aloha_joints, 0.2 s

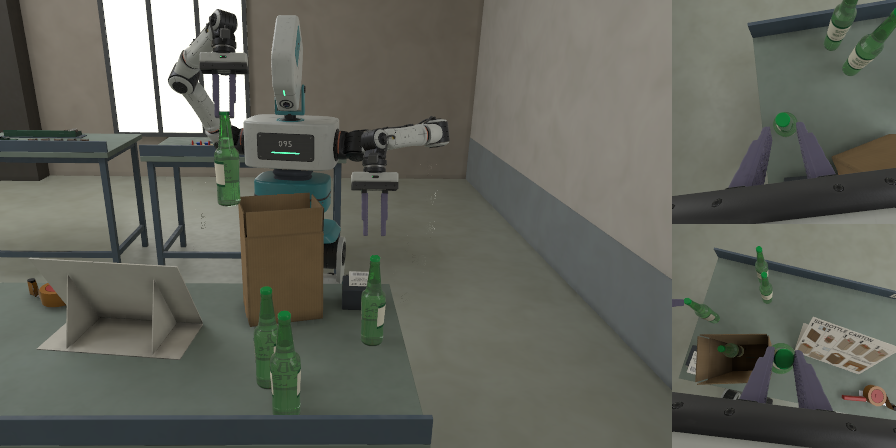R joints 141 16 -93 62 116 -104 36, 487 -86 1382, 37 9 -92, 25 -97 1, 29. L joints 123 63 -114 105 88 -77 51, 531 350 1075, 38 7 -92, 18 -98 0, 38. Torso joints 395. Base. Camera 1904 451 1592, -93 -14 -34, -16 99 1
[2.151, 1.092, -1.996, 1.831, 1.537, -1.343, 0.896, 0.30, 2.463, 0.286, -1.619, 1.083, 2.030, -1.814, 0.628, 0.23, 0.395, 0.000, 0.000, 0.000]

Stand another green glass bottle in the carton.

[2.150, 1.097, -1.998, 1.829, 1.529, -1.339, 0.893, 0.30, 2.453, 0.154, -1.565, 0.940, 2.048, -1.806, 0.506, 0.00, 0.396, 0.000, 0.000, 0.000]
